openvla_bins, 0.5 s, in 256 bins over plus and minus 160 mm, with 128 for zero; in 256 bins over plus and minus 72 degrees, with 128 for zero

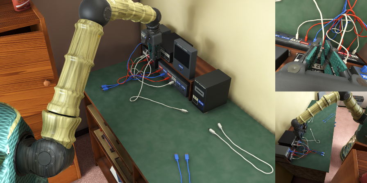R 93 -193 1664, 9 76 64, -49 -53 69, 10. Base. Camera 1862, -3 -78 -62

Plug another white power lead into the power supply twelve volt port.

131 129 129 128 128 128 0 128 128 128
